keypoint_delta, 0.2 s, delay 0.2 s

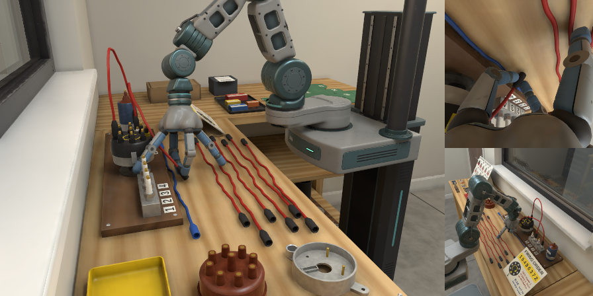R -110 393 881, 1 95 -31, 51 -27 -81, 9, tips 0 -13 156, 117 0 144, 0 15 157, -117 0 144. Base. Camera 1283, -1 36 93, 100 2 0

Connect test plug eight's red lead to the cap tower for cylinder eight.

R500498500505498492495503507t500511494i489500508m500480488r511500508 B500500500
